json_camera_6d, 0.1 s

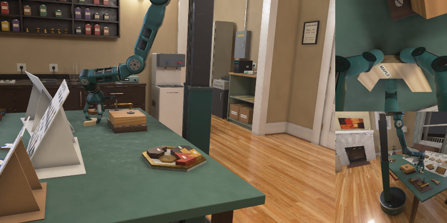R -384 43 1554, -3 98 20, -45 17 -88, 34, tips 0 -21 153, 20 11 153, -28 16 153. Base. Camera 386, 3 -98 -20
{"arm": {"position": [-0.384, 0.043, 1.554], "rotation": [0.894, 0.111, -0.434, -0.447, 0.166, -0.879], "gripper": 0.034, "thumb": [0.000, -0.021, 0.153], "index": [0.020, 0.011, 0.153], "middle": [-0.028, 0.016, 0.153]}, "base": [0.000, 0.000, 0.000]}

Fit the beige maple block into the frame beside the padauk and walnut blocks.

{"arm": {"position": [-0.384, 0.043, 1.554], "rotation": [0.894, 0.111, -0.434, -0.447, 0.166, -0.879], "gripper": 0.016, "thumb": [0.000, -0.015, 0.152], "index": [0.012, 0.008, 0.151], "middle": [-0.019, 0.012, 0.150]}, "base": [0.000, 0.000, 0.001]}
